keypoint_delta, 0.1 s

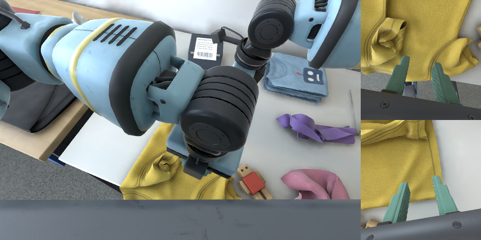R 130 379 319, -14 99 5, 42 2 91, 35. L 32 365 113, -5 100 1, 91 5 -42, 34. Base. Head 0 58. Camera 1252, 0 85 52, 100 0 0

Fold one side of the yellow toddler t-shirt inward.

R500500500 L499500500501500499501500501 B500500500
